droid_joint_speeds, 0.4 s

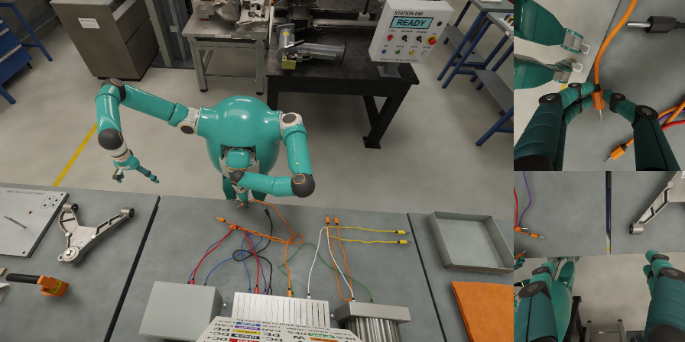R joints 4 127 21 107 -52 90 -63, 346 -380 1145, -1 -1 -100, 0 -100 1, 126, tips 0 -75 146, 12 74 147, -12 74 147. L joints 101 33 -98 126 -96 72 136, 256 35 852, -4 9 -100, 93 37 -1, 9, tips 0 12 145, 12 -14 146, -12 -14 147. Torso joints 473. Base. Camera 879 150 1972, -59 -5 -80, -8 100 0

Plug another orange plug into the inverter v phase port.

[0.01, 0.00, 0.00, 0.00, 0.00, 0.00, 0.00, 0.00, 0.000, 0.000, 0.000, 0.000, 0.000, 0.000, 0.000, 0.000, 0.000, 0.34, 0.30, 0.36, 0.13, 0.56, 0.13, 0.19, 1.00, 0.000, 0.000, 0.000, 0.000, 0.000, 0.000, 0.000, 0.000, 0.000, -0.001, 0.000, 0.000, 0.000]
